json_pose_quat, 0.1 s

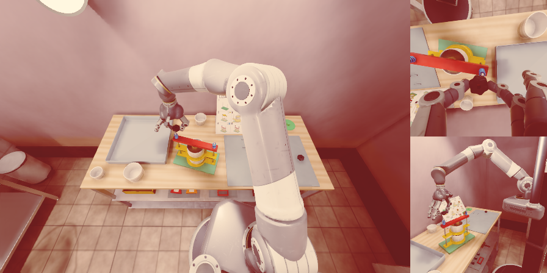R 442 501 321, 0 0 -100, -18 98 0, 34, tips 0 -30 175, 30 100 174, 0 27 177, -30 95 177. Base. Head 19 55. Camera 8 181 980, 54 19 -82, 33 -94 0
{"arm": {"position": [0.442, 0.501, 0.321], "rotation": [0.001, 0.089, -0.996, 0.001], "gripper": 0.034, "thumb": [0.000, -0.030, 0.175], "index": [0.030, 0.100, 0.174], "middle": [0.000, 0.027, 0.177], "ring": [-0.030, 0.095, 0.177]}, "base": [0.000, 0.000, 0.000], "head": [0.339, 0.966]}

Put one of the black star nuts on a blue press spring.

{"arm": {"position": [0.438, 0.511, 0.311], "rotation": [-0.002, 0.106, -0.994, -0.005], "gripper": 0.019, "thumb": [0.000, -0.007, 0.167], "index": [0.030, 0.100, 0.175], "middle": [0.000, -0.006, 0.163]}}
